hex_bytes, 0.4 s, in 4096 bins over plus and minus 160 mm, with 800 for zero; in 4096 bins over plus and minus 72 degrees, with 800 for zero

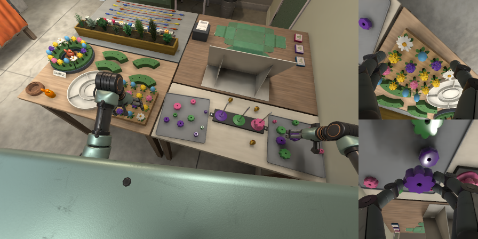R 585 717 260, 4 95 30, -99 1 10, 48, tips 0 -33 146, 12 33 147, -12 32 147. L -248 643 364, -4 99 11, -94 0 -34, 112, tips 0 65 145, 12 -64 147, -12 -64 147. Base. Camera 815, 0 90 44, 100 0 0

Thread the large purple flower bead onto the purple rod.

66EC7B5B07EF8067EDBAD8008008008008008008008008007FC8008038008008001C6800800800800800800800800800800800800
